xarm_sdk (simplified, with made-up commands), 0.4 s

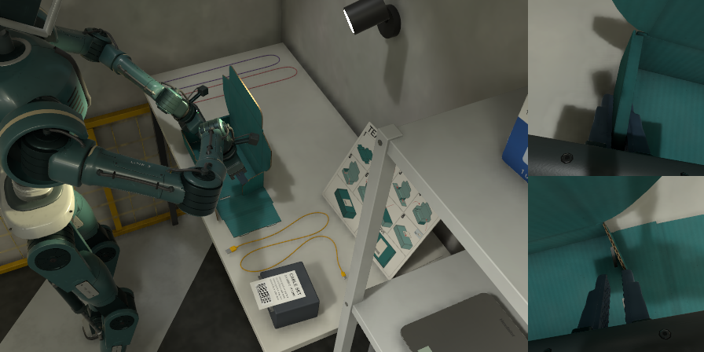R 498 -116 891, 34 0 -94, 0 -100 0, 16. L 503 143 841, 59 2 -81, 2 -100 0, 9. Base. Camera 124 -1141 2072, 27 62 -73, 92 -40 0
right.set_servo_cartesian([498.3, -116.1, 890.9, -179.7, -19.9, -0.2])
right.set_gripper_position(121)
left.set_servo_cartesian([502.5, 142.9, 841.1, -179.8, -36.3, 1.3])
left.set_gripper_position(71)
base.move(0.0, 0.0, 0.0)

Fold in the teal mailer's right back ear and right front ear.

right.set_servo_cartesian([513.3, -137.3, 914.0, -166.8, -19.2, -0.1])
right.set_gripper_position(72)
left.set_servo_cartesian([503.5, 141.7, 830.0, -179.6, -37.2, 1.9])
left.set_gripper_position(53)
base.move(-0.1, 0.0, 0.0)
